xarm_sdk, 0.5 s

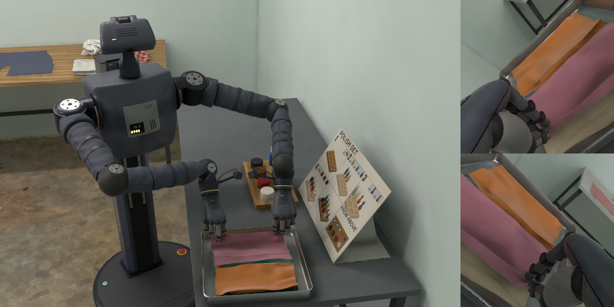R 506 77 53, 5 -2 -100, 95 -31 5, 0, tips 13 38 122, 23 50 126, 6 56 123, -10 43 56, -22 42 51. L 593 251 55, 5 -2 -100, -82 57 -5, 0, tips 17 -35 124, 23 -48 125, 5 -43 124, -10 -43 56, -22 -41 51. Base. Camera 1558 -519 1070, -74 45 -50, 53 85 -1
right.set_servo_cartesian([506.3, 77.1, 53.2, 176.9, 0.3, 71.7])
right.set_gripper_position(0)
right.move_thumb(13.3, 38.5, 122.2)
right.move_index(22.8, 49.9, 125.5)
right.move_middle(6.2, 55.7, 122.9)
right.move_ring(-10.0, 42.6, 55.7)
right.move_little(-21.9, 41.9, 50.8)
left.set_servo_cartesian([593.2, 251.0, 54.6, -177.0, 0.5, -124.5])
left.set_gripper_position(0)
left.move_thumb(16.8, -35.2, 124.1)
left.move_index(23.1, -47.9, 125.0)
left.move_middle(4.6, -43.1, 123.7)
left.move_ring(-10.0, -42.8, 56.0)
left.move_little(-21.8, -41.4, 51.0)
base.move(0.0, 0.0, 0.0)

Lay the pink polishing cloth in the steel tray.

right.set_servo_cartesian([499.8, 79.8, 42.1, 178.1, 0.5, 71.7])
right.move_thumb(17.2, 52.0, 117.3)
right.move_index(20.0, 37.2, 120.8)
right.move_middle(6.0, 53.1, 121.7)
right.move_ring(-10.1, 42.9, 55.5)
right.move_little(-21.5, 41.9, 50.8)
left.set_servo_cartesian([586.5, 254.2, 42.2, -178.1, 0.1, -124.5])
left.move_thumb(17.0, -53.6, 117.1)
left.move_index(20.2, -37.8, 121.2)
left.move_middle(5.4, -37.7, 120.2)
left.move_ring(-9.9, -42.4, 56.1)
left.move_little(-21.4, -41.4, 51.0)
